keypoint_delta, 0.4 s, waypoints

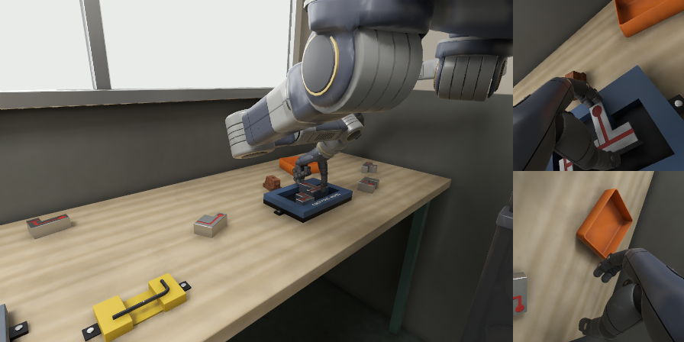R 388 211 1145, 31 76 56, -90 43 -8, 63, tips 15 8 125, 24 85 126, 6 85 126, -10 40 66, -22 39 60. L 182 329 852, 3 100 2, 66 0 -75, 75, tips 15 -1 124, 24 -91 125, 6 -91 125, -11 -43 56, -22 -42 51. Base. Camera 377, 1 32 95, 100 -2 0

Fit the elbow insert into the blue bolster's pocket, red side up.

R500500500504498500496502500t500500500i500500500m500500500r500500499l500500500 L500496500511500488491501511t500508500i500492500m500492500r500502504l501502503 B500500500
